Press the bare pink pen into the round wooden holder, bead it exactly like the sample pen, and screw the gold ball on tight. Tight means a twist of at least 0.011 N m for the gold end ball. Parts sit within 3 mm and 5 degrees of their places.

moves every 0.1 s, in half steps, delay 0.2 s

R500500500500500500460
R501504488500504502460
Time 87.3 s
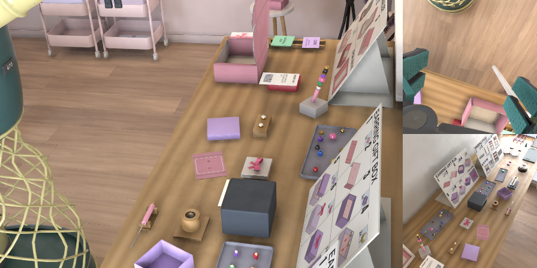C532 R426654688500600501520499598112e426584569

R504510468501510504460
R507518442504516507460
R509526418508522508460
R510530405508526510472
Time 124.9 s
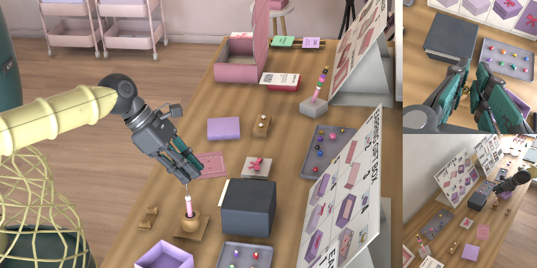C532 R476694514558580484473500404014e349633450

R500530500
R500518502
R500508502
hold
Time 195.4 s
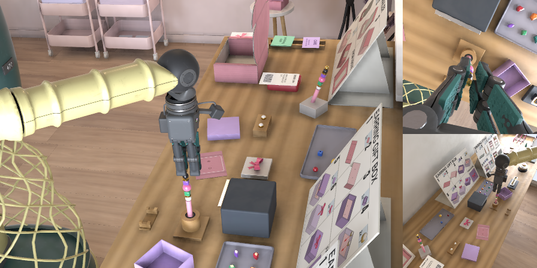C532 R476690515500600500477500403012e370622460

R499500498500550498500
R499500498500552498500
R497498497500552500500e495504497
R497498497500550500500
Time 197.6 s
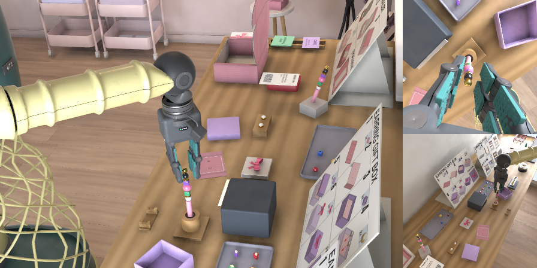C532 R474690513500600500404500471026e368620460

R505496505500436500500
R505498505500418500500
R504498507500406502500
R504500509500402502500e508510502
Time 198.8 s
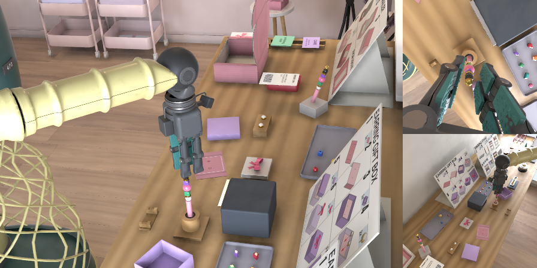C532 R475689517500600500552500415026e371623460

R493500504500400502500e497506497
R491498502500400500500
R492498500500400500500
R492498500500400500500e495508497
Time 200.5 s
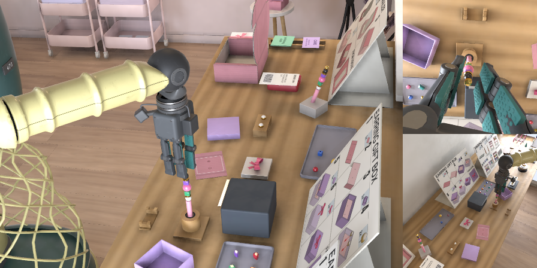C532 R471689516500600500549500587025e367626458

R500500500500504500497
R500500502500512500500
R501502502500524500500
R501502502500536500500
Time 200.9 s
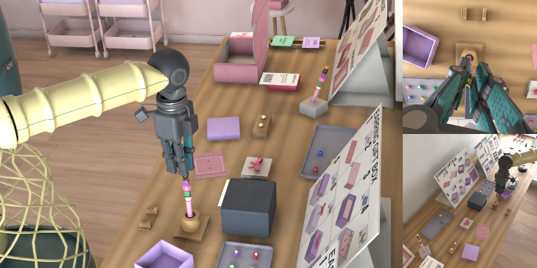C532 R471689516500600500550500587012e367627458

R501502504500544500500
R503502505500548500500e504504501
R503502503500550500500
R503502503500552500500
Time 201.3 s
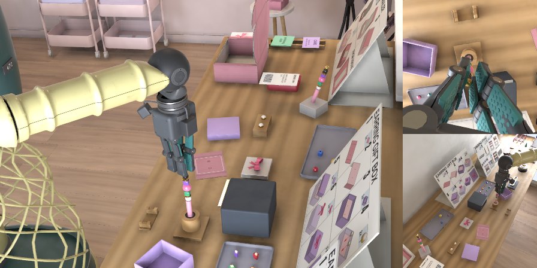C532 R472689517500600500570500571012e368626458

R503502503500552500500
R503502503500552500500
R503500503500552502500
R504500501500552502500
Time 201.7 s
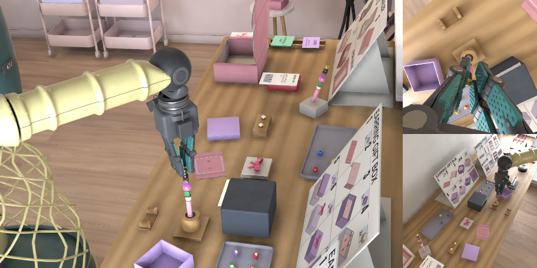C532 R472689518501600500592499539011e368626459

R504500501500552500500e502504500
R504500501500552498500
R504500501500552500500
R502500500500552500500
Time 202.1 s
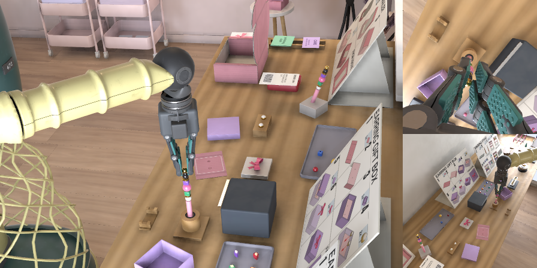C532 R473689518500600500600500500011e370625459

R504500501500552500500
R502500499500552500500
R502500499500552500500
R502500499500552500500e502504500
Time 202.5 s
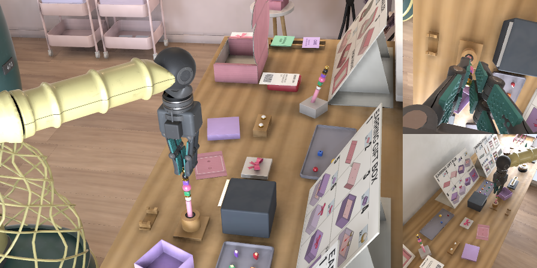C532 R474690518500600500590500456011e370624460

R502500499500552500500
R502500499500552500500
R502500499498552500500
R502500499498550500500
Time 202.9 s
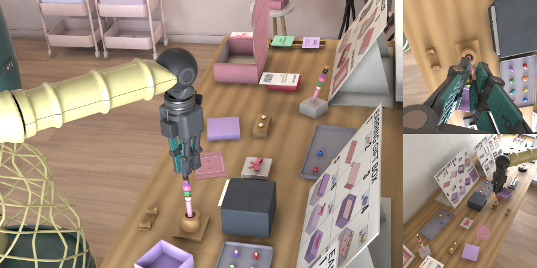C532 R475690517500600500569500427011e371624460

R500500498500550500500
R500500498500552500500
R501500496500552500500e500500500
R500500498500552498500
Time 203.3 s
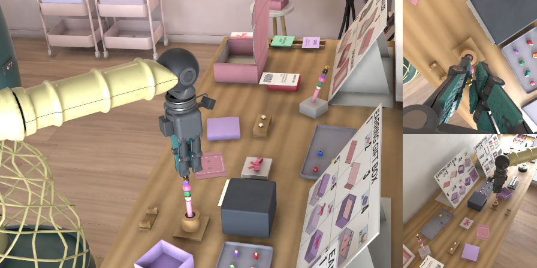C532 R476690516500600500535500406011e371623461

R499500498500552498500
R499500498500552500500
R499500498500552500500
R499500498500550500500e497506497
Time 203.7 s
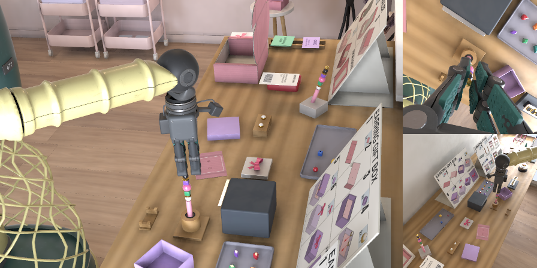C532 R476690515500600500495500400011e370622460

R499500498500550500500
R499500498500552500500
R499500498500550500500
R497500497500548500500
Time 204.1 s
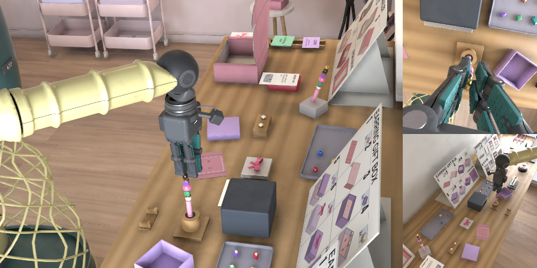C532 R476690514500600500452500412011e370622460

R496500499500542500500
R498500500500532500500
R498500500500522500500
hold
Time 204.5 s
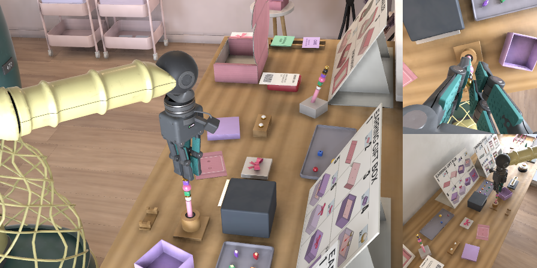C532 R475690514500600500427500431011e369621460

hold
R500500502500500500515
hold
hold
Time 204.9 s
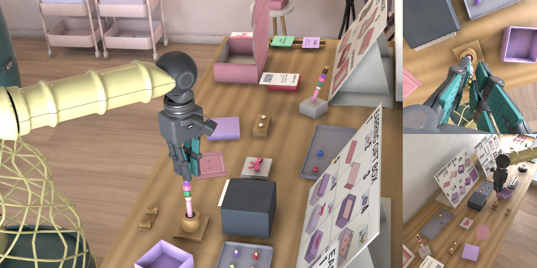C532 R475690513500600500421500439011e369621460

hold
R500498500498498500500
R501496502498484500500
R503496505500462500500
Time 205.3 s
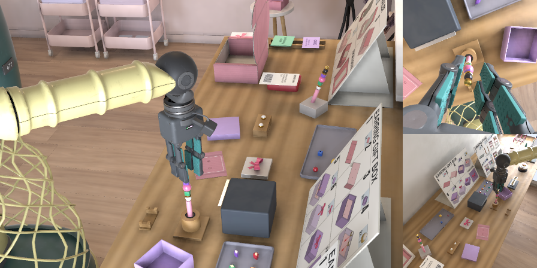C532 R475690513500600500421500439026e369621460

R505498505500438500500e506510501
R504500507500420500500
R502500509500408502500
R501498511500402502500
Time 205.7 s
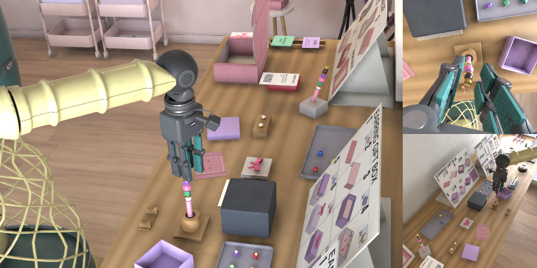C532 R476689514500600500448500415026e370622460

R499498510500398500500e500510498
R498500510500398500500e500512498
R496500507500400500500e499510498
R496500509500398500500
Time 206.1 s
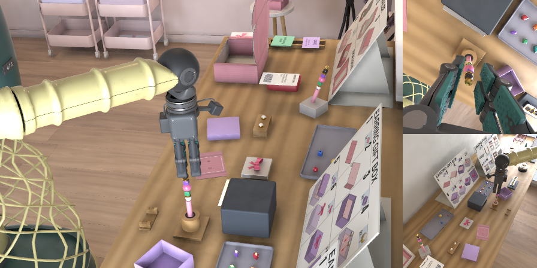C532 R476689516500600500511500401026e371622460

R494500509500398502500
R492500506500400502500
R493498504500398502500
R491498502500398500500e497510497
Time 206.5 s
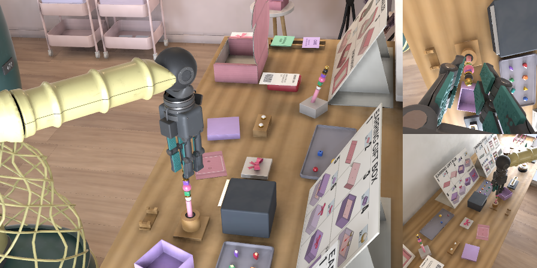C532 R475689517500600500578500437026e370624460

R491500502500398500500e493514494
R490500499500398502500e491510494
R492498498500400502500e495506497
R493500496500404500500
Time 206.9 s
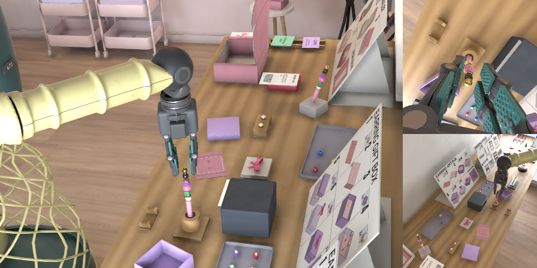C532 R473689518500600500599500511026e369625459

R495500497500414500500
R497498497500432502500
R499498498500452502500
R500500500500476500500
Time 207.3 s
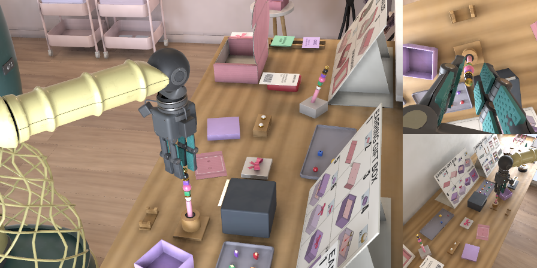C532 R471689517500600500567500574026e367626458

hold
hold
R500498502500500500500
hold
